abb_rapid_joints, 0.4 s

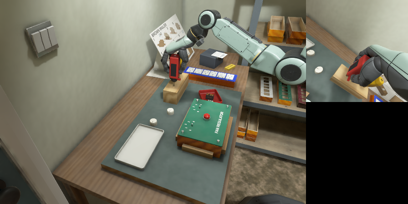R joints -42 24 90 14 -77 -19, 512 485 183, 1 4 -100, 45 89 4, 35, tips 19 29 148, 32 82 149, 9 83 149, -13 48 76. Torso joints 742. Base. Camera -341 648 649, 80 -5 -60, -10 -99 -6
MoveAbsJ [-42.4,24.3,90.0,13.6,-77.1,-19.1], vmax, fine, tool0;
g_MoveTo 35.0;
Set_thumb [19.3,28.6,147.9];
Set_index [31.8,82.2,149.4];
Set_middle [9.0,83.1,149.1];
Set_ring [-13.3,48.3,76.2];
Set_torso [742.3];
Set_base [0.0,0.0,0.0];

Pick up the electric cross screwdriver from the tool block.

MoveAbsJ [-42.4,26.9,98.3,13.2,-87.6,-16.6], vmax, fine, tool0;
g_MoveTo 20.0;
Set_thumb [26.6,82.0,122.5];
Set_index [27.5,52.3,139.4];
Set_middle [6.5,56.0,137.2];
Set_ring [-13.3,48.9,72.0];
Set_base [0.2,0.0,0.0];
